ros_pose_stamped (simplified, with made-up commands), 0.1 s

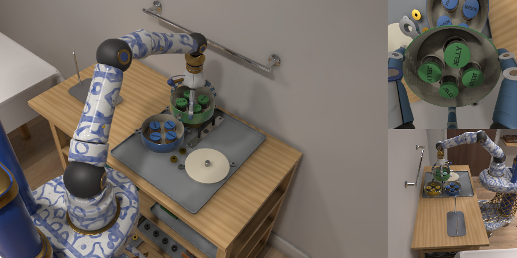R 601 55 173, 1 0 -100, 82 57 0, 142, tips 0 -91 140, 78 45 141, -79 45 141. Base. Camera -269 -582 1121, 57 41 -71, 62 -78 5
pose: {position: {x: 0.6014, y: 0.0553, z: 0.1732}, orientation: {x: 0.465, y: 0.885, z: 0.001, w: 0.003}}
gripper: {position: 0.1421}
thumb: {thumb_x: 0.0000, thumb_y: -0.0909, thumb_z: 0.1402}
index: {index_x: 0.0780, index_y: 0.0449, index_z: 0.1412}
middle: {middle_x: -0.0790, middle_y: 0.0448, middle_z: 0.1405}
base: {forward: 0.0000, left: 0.0000, turn_left: 0.000}

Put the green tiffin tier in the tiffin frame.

pose: {position: {x: 0.5807, y: 0.0965, z: 0.1860}, orientation: {x: 0.366, y: 0.931, z: -0.004, w: 0.004}}
thumb: {thumb_x: 0.0000, thumb_y: -0.0737, thumb_z: 0.1473}
index: {index_x: 0.0530, index_y: 0.0299, index_z: 0.1502}
middle: {middle_x: -0.0528, middle_y: 0.0306, middle_z: 0.1499}
base: {forward: 0.0001, left: -0.0002, turn_left: 0.000}
